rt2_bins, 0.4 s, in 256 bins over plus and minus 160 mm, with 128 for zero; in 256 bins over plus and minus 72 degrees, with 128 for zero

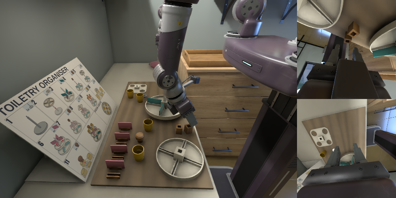R 389 -307 209, 0 0 -100, -100 0 0, 42. L 303 76 81, -47 -17 -87, 34 -94 0, 44. Base. Camera 437 529 449, 5 -85 -52, -100 -4 -2

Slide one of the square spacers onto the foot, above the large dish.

0 128 128 128 128 128 128 142 128 128 117 128 128 128 136 128 128 128
